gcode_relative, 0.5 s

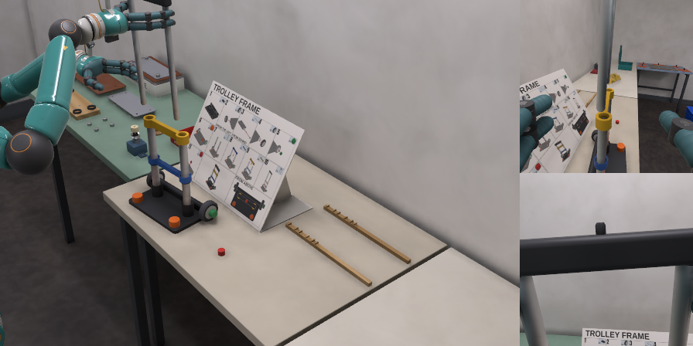R 616 -203 1326, 96 29 2, 29 -96 0, 126, tips 0 -86 139, 12 83 141, -12 83 141. L 552 -55 1100, 38 -92 -9, -93 -38 0, 105, tips 0 62 146, 12 -60 146, -12 -60 146. Base. Camera 119 -1743 1823, 39 76 -52, 89 -46 -1

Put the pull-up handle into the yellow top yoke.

T1 G91 G1 X2.7 Y-8.0 Z-6.4 A0.0 B0.0 C-0.5 S126.1
T2 G91 G1 X0.0 Y-0.7 Z0.1 A0.0 B-0.3 C-0.2 S104.9
